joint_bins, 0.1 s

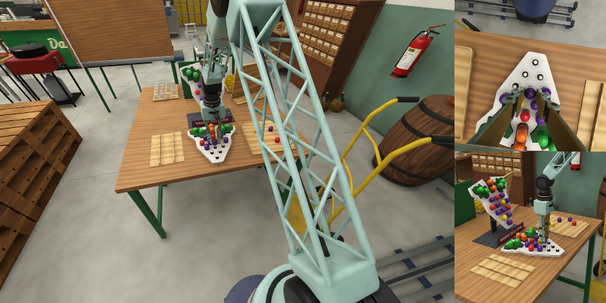R joints -5 47 95 0 38 6, 856 79 912, 0 0 -100, 0 100 0, 33. Torso joints 158. Camera 59 191 1591, 69 -17 -70, -23 -97 0

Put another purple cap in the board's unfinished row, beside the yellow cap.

128 130 129 128 126 128 0 128
